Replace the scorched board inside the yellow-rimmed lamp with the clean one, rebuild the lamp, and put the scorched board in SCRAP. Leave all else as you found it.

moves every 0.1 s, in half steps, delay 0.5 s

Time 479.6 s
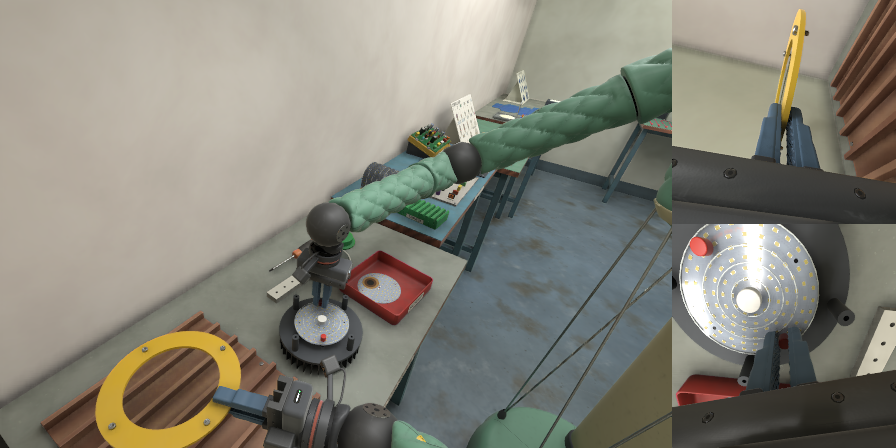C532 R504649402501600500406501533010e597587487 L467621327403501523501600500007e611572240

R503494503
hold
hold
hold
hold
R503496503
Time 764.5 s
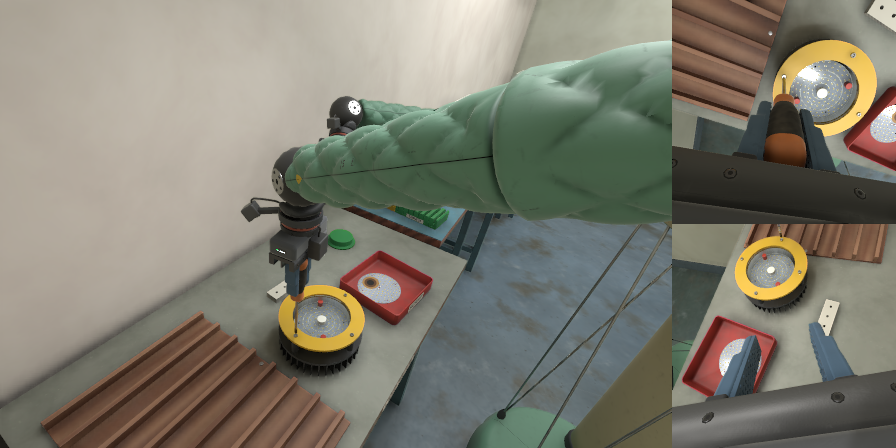C532 R506601451491570430401500514050e628574541 L491611374500600500526500597027e564498285

L502494499500398500500e491500530
L503496497500436500500
L503496497501476502500
L503498497
hold
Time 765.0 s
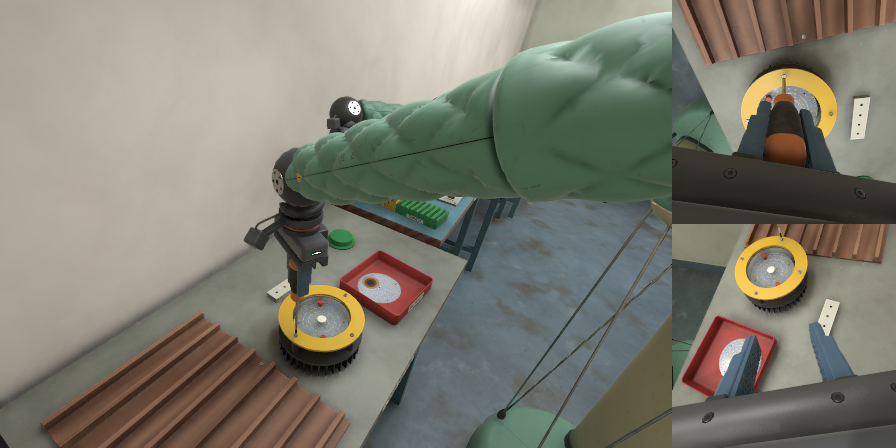C532 R506601451491570430401500514050e628574541 L491611374500600500433500574027e564494287

hold
L503506497500504500500
L503514497500510500500
L502512496500520500500
L502502496500536500500
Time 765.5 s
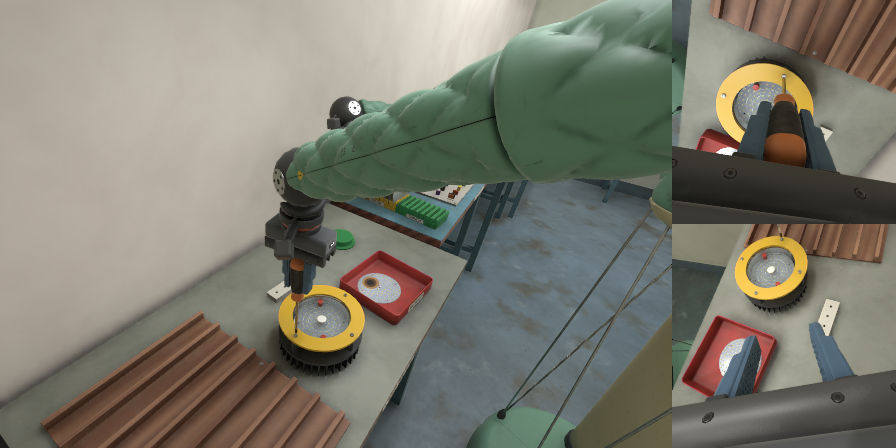C532 R506601451491570430401500514050e628574541 L491611374500600500410500543027e564492288

L502502496500564500500e495534509
L502502496500592500500e496532508
L502502496500604500500
L503502497500604500500e496534508
L503502497500608500500
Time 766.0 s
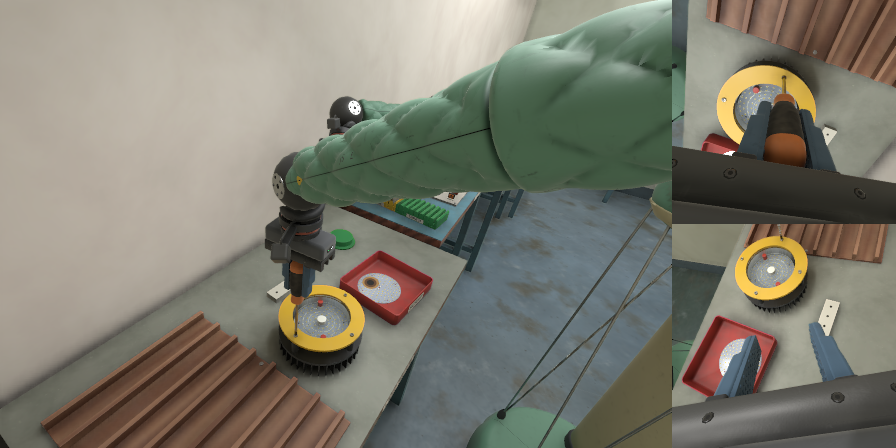C532 R506601451491570430401500514050e628574541 L491613374500600500415500552027e563495288

L503502497501606502500e496530508
L503502497501606502500
L502502496500606500500e496530511
L502502496500608500500
L502502496500608500500e496530511
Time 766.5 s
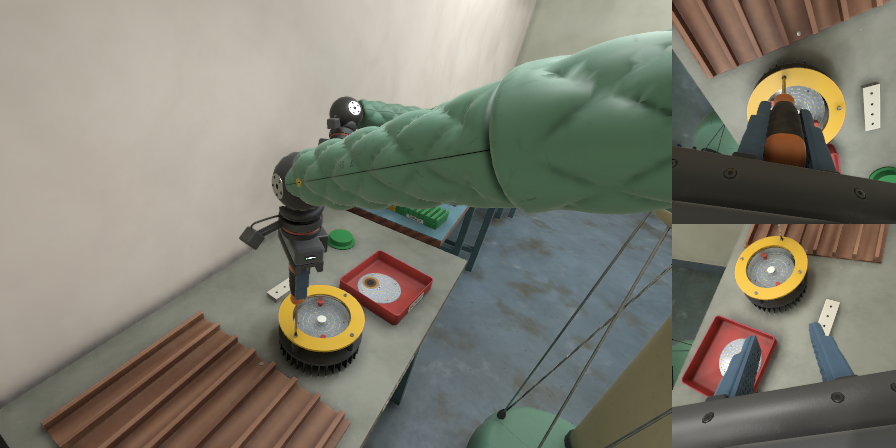C532 R506601451491570430401500514050e628574541 L491613374501600500482500598027e564499286

L503502497500608500500
L503502497500608500500e494530515
L503502497500606500500
L503502497500608500500e494524512
L503502497500608500500
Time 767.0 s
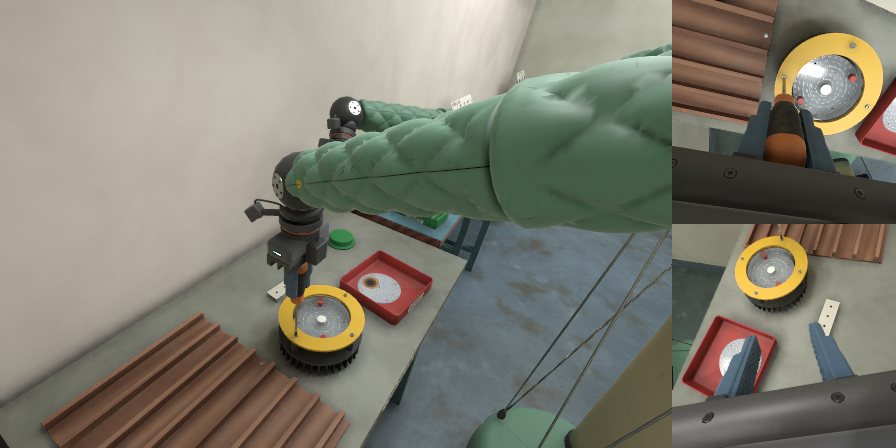C532 R506601451491570430401500514050e628574541 L491613374500600500570500572027e564502284

L503502497500608500500e496526514
L503502497502608499500
L503502497502608499500e496526514
L503502497500608500500
L503502497500608500500e494524518
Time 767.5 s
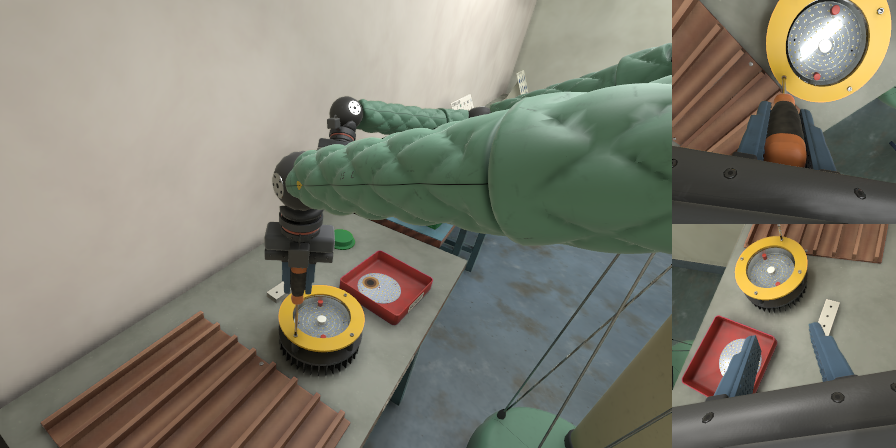C532 R506601451491570430401500513050e628574541 L491613374500600500599500484027e564505283

L503502497500608500500
L503502497502608499500e496524514
L502502496502606499500
L503500497502600499500e494520518
L503492497500560500500
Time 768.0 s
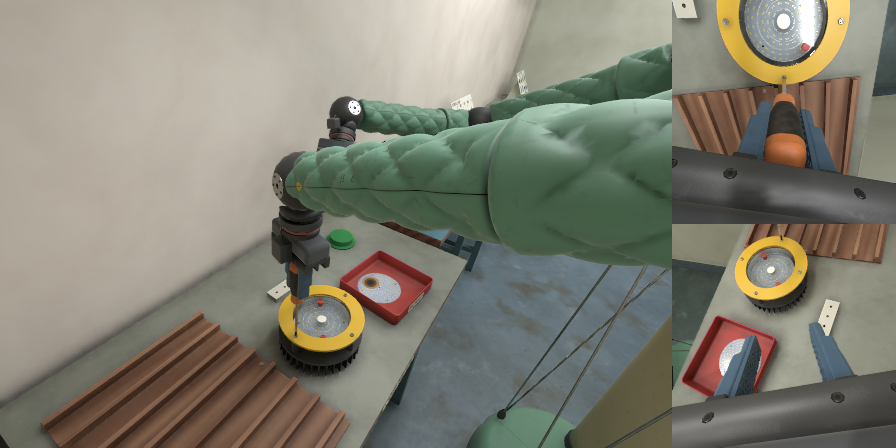C532 R506601451491570430401500514050e628574541 L491613374500600499543499410027e565507282

L503484497500514500500
L503484497500456500500
L503490497500414500500e495506517
L503496497500394500500e494506521
L502494496500392500500
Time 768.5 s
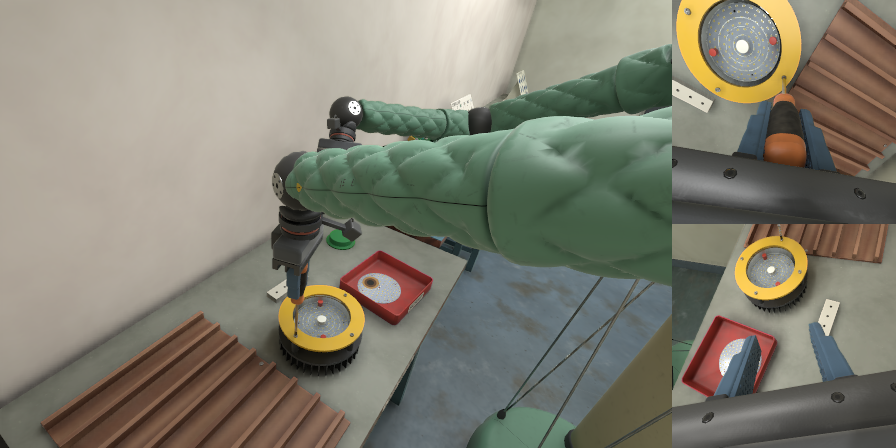C532 R506601451491570430401500514050e628574541 L491613374500600500456500410027e565508281

L503496497500394500500e492508522
L503496497500390500500
L502496499500390500500e492504522
L502498496500392500500
Re486504486 L503496497498392501500e493504523
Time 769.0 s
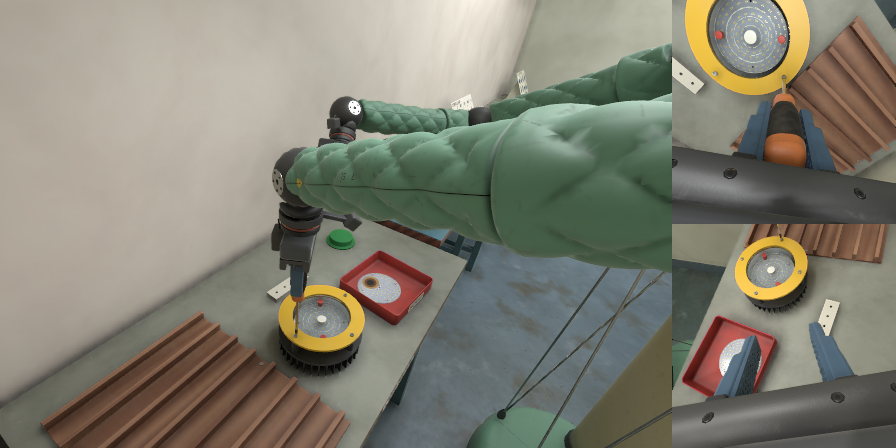C532 R506601451491570430401500514050e628574541 L491611374500600500512500401027e565506281

L503498497498390501500
L502494499500390500500e493500523
L503496497500390500500
L502494499500392500500e492506525
L503498497500390500500e492508525
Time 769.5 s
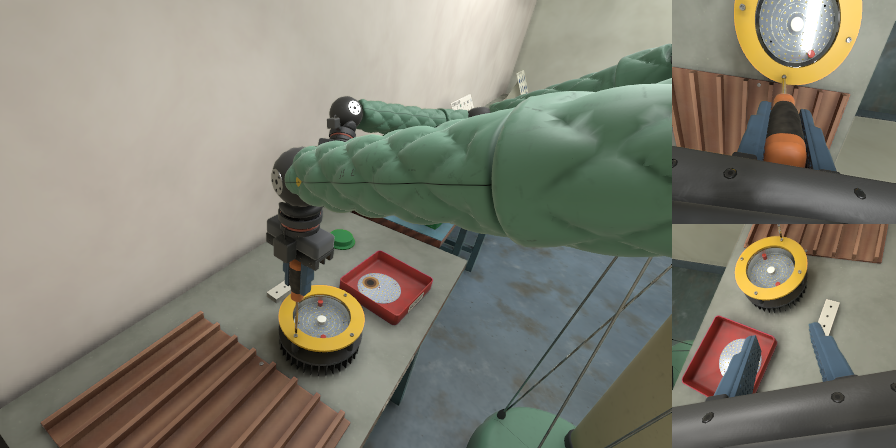C532 R506601451491570430401500514050e628574541 L491611374500600500589500455027e565504282

L502496499500392500500
L503496497500390500500e492504525
L503496497500392500500
L503494497501390502500e492498525
L503498497501390502500
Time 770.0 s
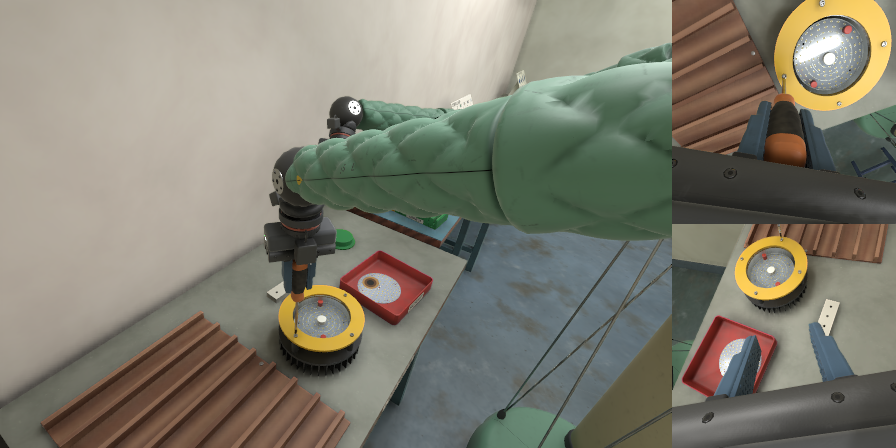C532 R506601451491570430401500514050e628574541 L491611374500600500591500542027e564501283

L503496497500390500500e491502528
L503498497500392500500
L502494499500392500500e491502528
L502496499500390500500
L503496497500400500500e493500526
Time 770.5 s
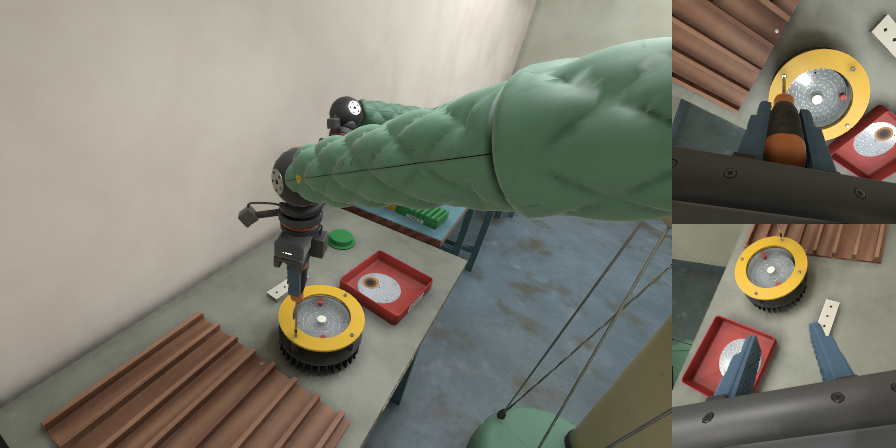C532 R506601451491570430401500514050e628573541 L491611374500600500506500600027e564497285

L505498496500436500500
hold
hold
L500496497500500500500
L502498499
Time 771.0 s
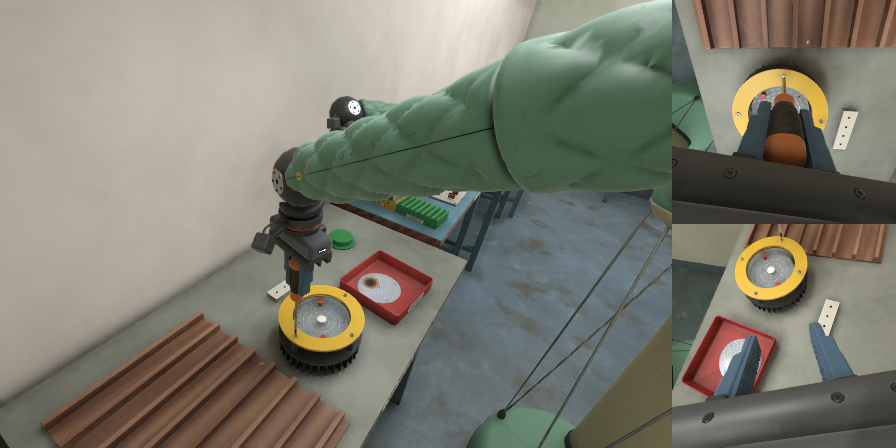C532 R506601451491570430401500514050e628574541 L491611374500600500420500560027e564493288

L502506499500502500500
L503514497498508501500
L503510497501522502500
L502502496500536500500
L502502496500562500500e494530512
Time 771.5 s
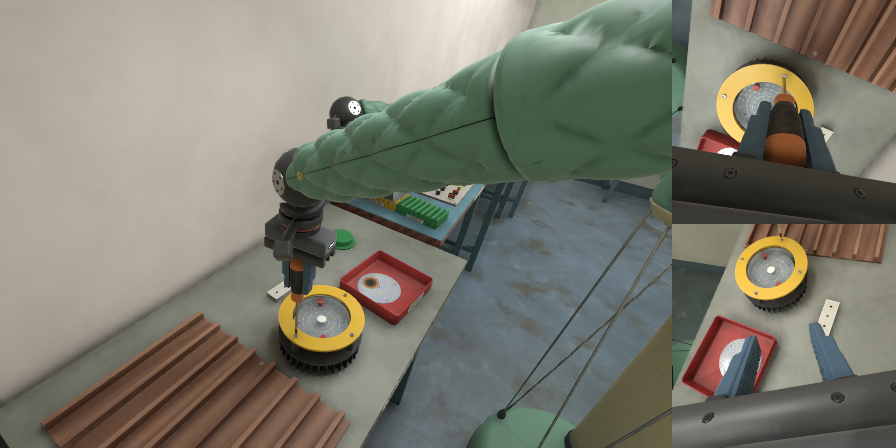C532 R506601451491570430401500514050e628574541 L491611374500600500410500543027e563492288

L503502497500588500500
L503502497500600500500e497536505
L502502496500602500500e495534509
L502502496500604500500
L503502497501602502500e495534509
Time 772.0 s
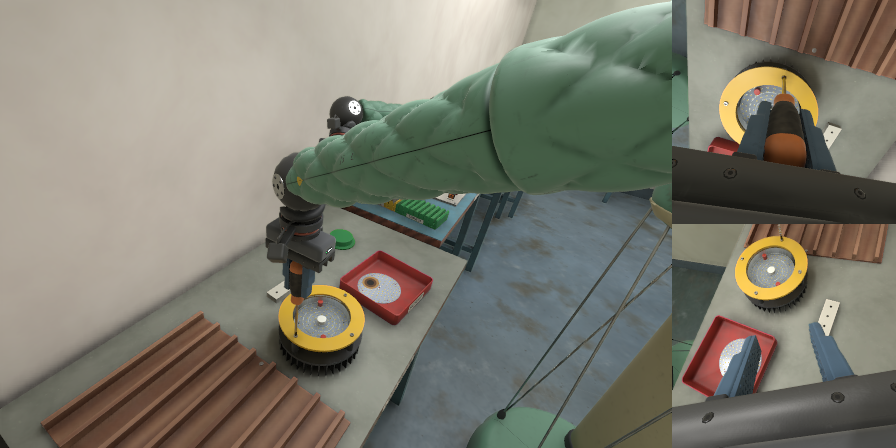C532 R506601451491570430401500514050e628574541 L491613374500600500420500560027e563495288

L503502497501604502500
L503502497500606500500e494534512
L502502496500604500500
L502502496500602500500e496528511
L502502496500604500500
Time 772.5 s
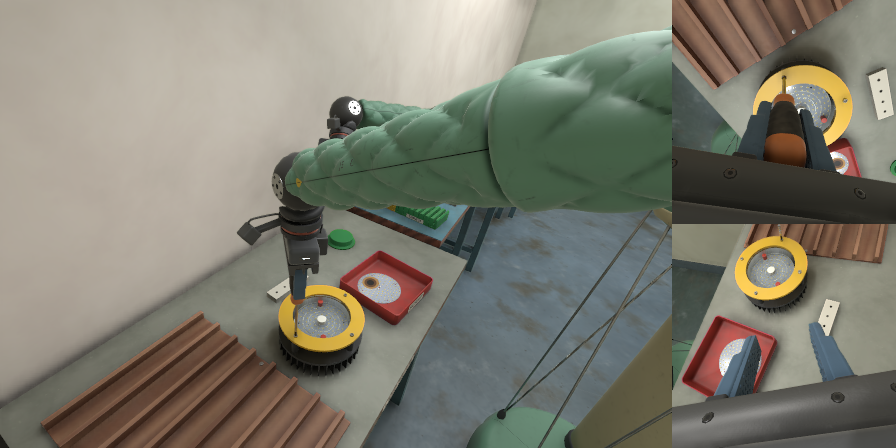C532 R506601451491570430401500514050e628574541 L491613374500600500497500600027e564499285

L503502497500602500500e494530515
L503502497500604500500e496526514
L503502497500598500500
L503502497500564500500
L503502497500528500500
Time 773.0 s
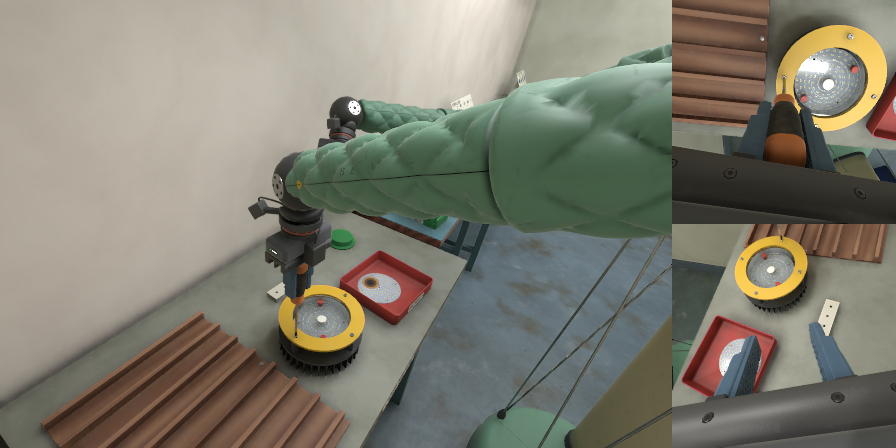C532 R506601451491570430401500514050e628574541 L491613374500600500578500562027e564502284

hold
hold
L503498497500496500500
L503494497500488500500e495510517
L503478497
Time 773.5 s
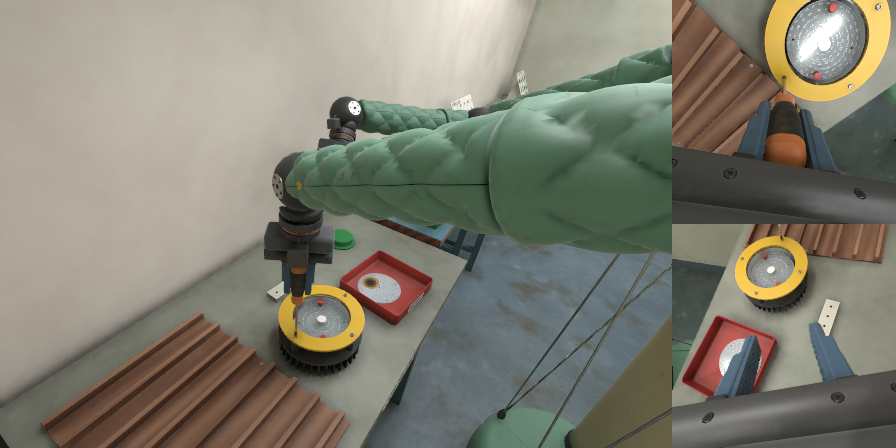C532 R506601451491570430401500514050e627574541 L491613374500600500600500496027e564504283

L503462503500494500500
L499468534500482500500e487500544
L497486569500468500500e476510581
L496498591500462500500e474518598
L496500593500460500500
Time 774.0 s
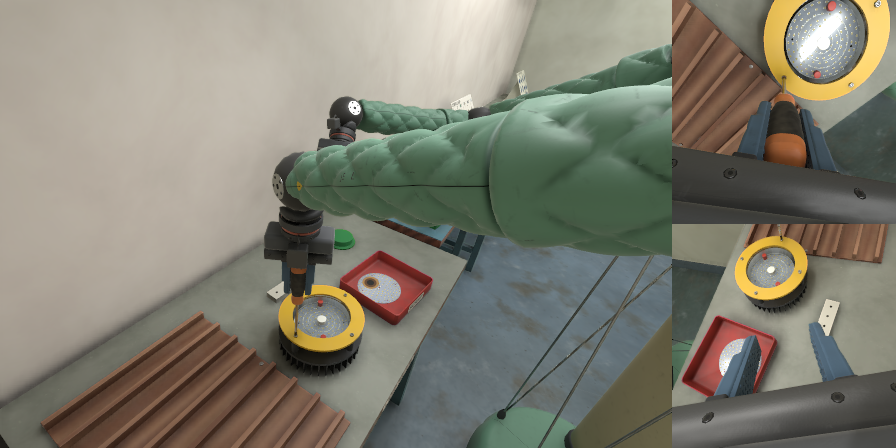C532 R506601451491570430401500514050e628574541 L491613374500600500600500500027e565503282

L495500586500460500500
L496498581501456502500e485526589
L499498550501434502500e488518571
L503496516501410502500e492508545
L503496497501394502500e496510527
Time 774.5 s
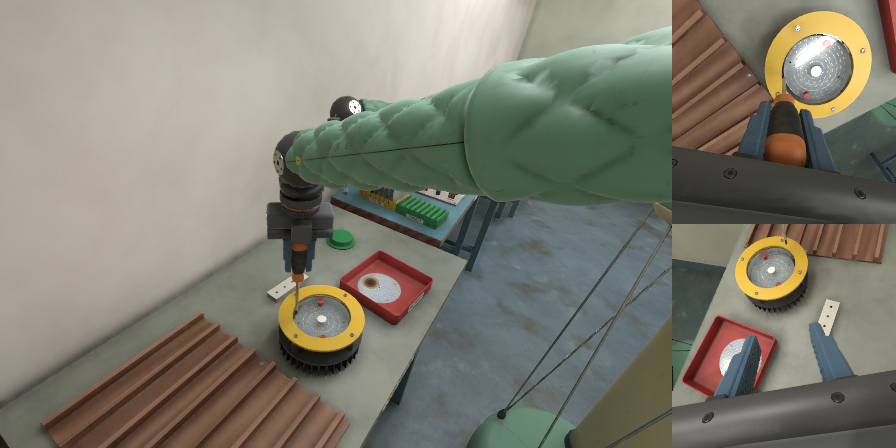C532 R506601451491570430401500514050e628574541 L490608388500600500597500523027e561502297

L503498495500392500500e497510525
L503502497500392500500
L501498502500394500500e497504531
L503500500500394500500
L502498499500394500500e495506532
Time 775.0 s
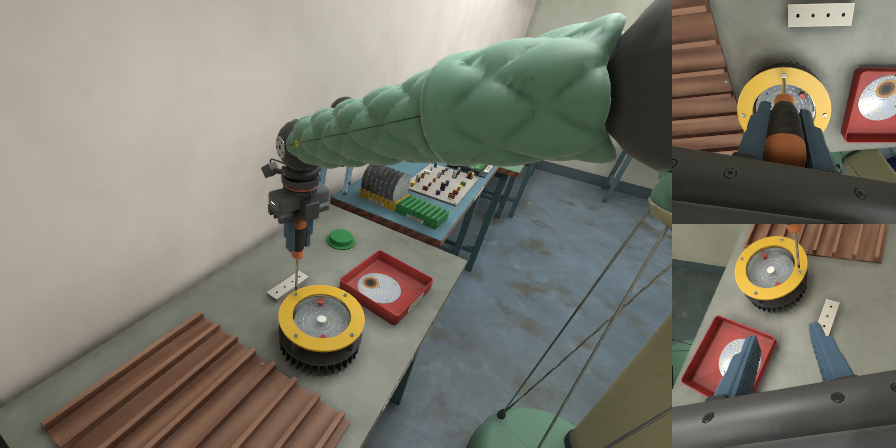C532 R506601451491570430401500513050e628573541 L489609402500600500567500574027e559501307

L502500496500396500500
L502496496500400500500e497504531
L505498496500436500500
hold
L502496499
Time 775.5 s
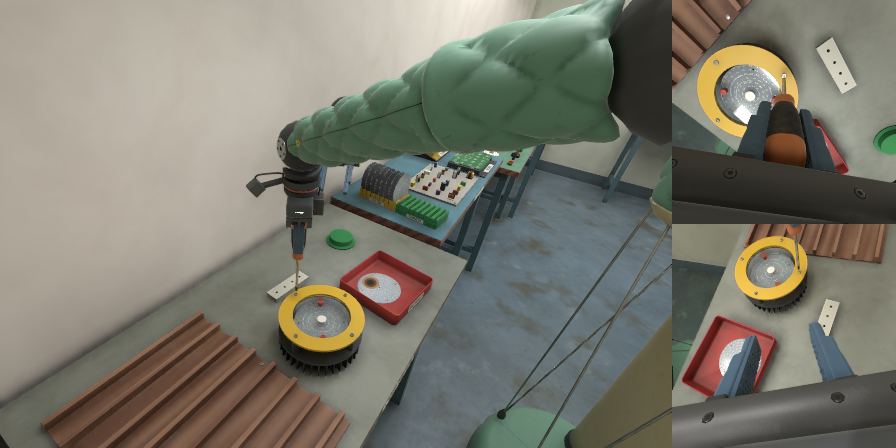C532 R506601451491570430401500514050e628573541 L489610403500600500477500597027e559498310

hold
L502496499500496500500
L502496499500484500500
L499496498501472502500
L499500498501478502500
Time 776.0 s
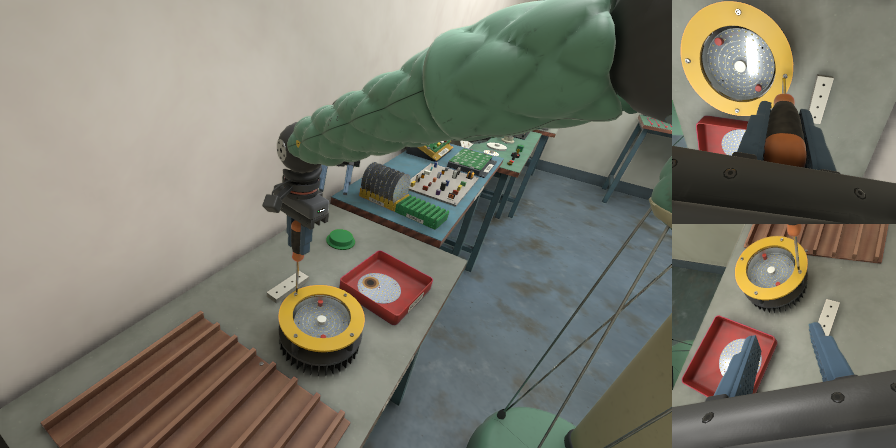C532 R506601451491570430401500513050e628574541 L489610402500600500428500569027e559496312

L500506497
L503510497498502501500
L503508497498510501500
L503504497500522500500e498524520
L503504497501536502500
